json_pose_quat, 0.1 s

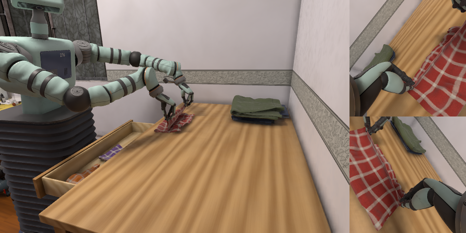R 598 32 846, -11 -2 -99, 98 15 -12, 0, tips 10 35 105, 18 39 104, 3 42 105. L 645 257 846, -10 2 -99, -94 31 10, 0, tips 10 -38 104, 18 -39 104, 3 -42 106. Base. Camera 843 -876 1160, -22 93 -31, 98 21 -4
{"right": {"position": [0.598, 0.032, 0.846], "rotation": [0.038, -0.649, -0.759, 0.043], "gripper": 0.000, "thumb": [0.010, 0.035, 0.105], "index": [0.018, 0.039, 0.104], "middle": [0.003, 0.042, 0.105]}, "left": {"position": [0.645, 0.257, 0.846], "rotation": [0.036, 0.586, -0.809, -0.038], "gripper": 0.000, "thumb": [0.010, -0.038, 0.104], "index": [0.018, -0.039, 0.104], "middle": [0.003, -0.042, 0.106]}, "base": [0.000, 0.000, 0.000]}

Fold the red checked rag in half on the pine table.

{"right": {"position": [0.614, 0.028, 0.832], "rotation": [0.039, -0.647, -0.760, 0.052], "thumb": [0.017, 0.068, 0.086], "index": [0.015, 0.019, 0.093], "middle": [0.004, 0.030, 0.098]}, "left": {"position": [0.663, 0.256, 0.832], "rotation": [0.038, 0.585, -0.808, -0.047], "gripper": 0.001, "thumb": [0.017, -0.066, 0.087], "index": [0.015, -0.020, 0.094], "middle": [0.005, -0.029, 0.099]}}
